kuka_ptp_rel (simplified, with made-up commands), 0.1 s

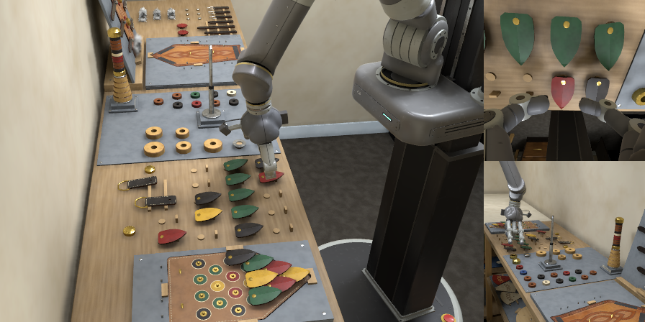R joints -23 35 -33 132 24 36 56, 400 -50 53, -16 -1 -99, -22 -97 4, 40, tips 0 -33 158, 30 124 157, 0 31 160, -30 125 157. Torso joints 829. Base. Camera 864 953 861, -30 -75 -59, -93 36 2

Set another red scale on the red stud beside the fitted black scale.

PTP_REL {A1 1.33, A2 1.55, A3 1.34, A4 -0.53, A5 1.45, A6 -0.57, A7 -0.56}
GRIP(40.3)
